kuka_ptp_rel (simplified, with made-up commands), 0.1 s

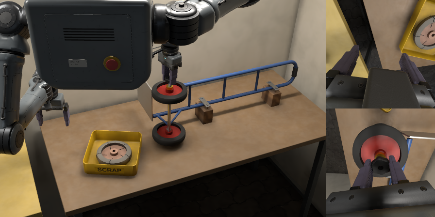R joints 94 46 -118 122 -67 -10 -144, 370 -216 323, 0 1 -100, 79 61 0, 38. L joints -38 5 -6 132 7 -94 0, 217 236 216, 0 0 -100, 0 -100 0, 94. Torso joints 594. Base. Camera -1124 -209 1242, 81 1 -58, 1 -100 0

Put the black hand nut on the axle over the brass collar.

R: PTP_REL {A1 -0.47, A2 -0.04, A3 0.05, A4 -0.19, A5 0.14, A6 -0.34, A7 -0.16}
R: GRIP(27.5)
L: PTP_REL {A1 -0.04, A2 0.02, A3 0.03, A4 0.18, A5 0.00, A6 -0.15, A7 -0.02}
SET_torso({t1 -1.0})
